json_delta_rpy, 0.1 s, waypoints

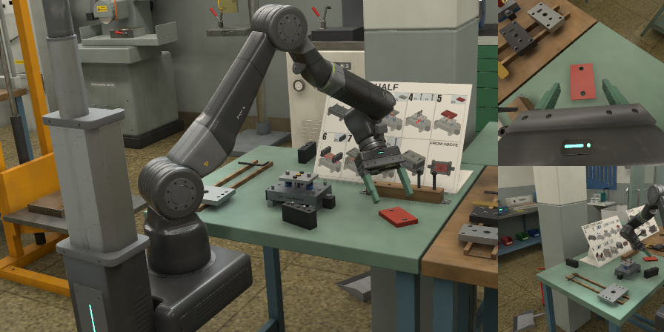R 479 -350 55, -43 -53 -73, -78 63 0, 82. Base. Camera -932 -913 652, 78 54 -31, 55 -83 -8

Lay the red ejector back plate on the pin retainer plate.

{"arm": {"position": {"x": -1.6, "y": -2.1, "z": -4.9}, "rotation": {"roll": -0.1, "pitch": 0.0, "yaw": 0.4}}}
